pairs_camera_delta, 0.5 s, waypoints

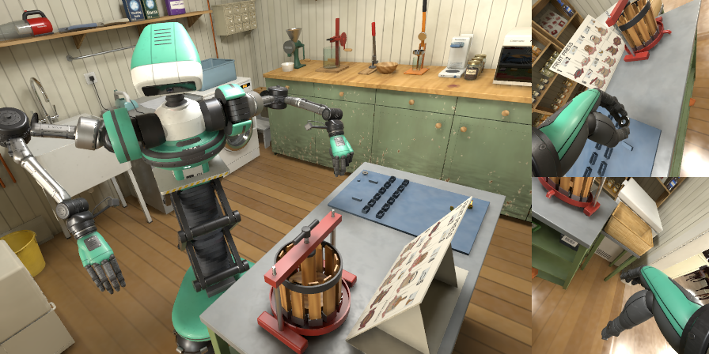R -446 284 940, 10 86 50, 66 32 -68, 96, tips 15 -12 123, 21 105 125, 4 106 125, -12 107 122, -28 104 102. L 278 -22 1249, 11 85 51, -13 -49 86, 17, tips 15 -29 124, 24 -62 126, 6 -60 124, -10 -42 56, -22 -42 51. Base. Camera 808, -10 -86 -50

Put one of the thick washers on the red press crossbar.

R: position x=+0 y=+0 z=+0 thumb thumb_x=+0 thumb_y=+0 thumb_z=+0 index index_x=+0 index_y=+1 index_z=+0 middle middle_x=+0 middle_y=+0 middle_z=+0 ring ring_x=+0 ring_y=+0 ring_z=+0 little little_x=+0 little_y=+0 little_z=+0 | L: position x=-80 y=+17 z=-128 rotation rx=-0.5 ry=-3.9 rz=-1.7 grip=-14 thumb thumb_x=+1 thumb_y=-10 thumb_z=-2 index index_x=-2 index_y=+10 index_z=-3 middle middle_x=+0 middle_y=+3 middle_z=-1 ring ring_x=+0 ring_y=+0 ring_z=+0 little little_x=+0 little_y=+0 little_z=+0 | base forward=+0 left=+0 turn_left=+0.0
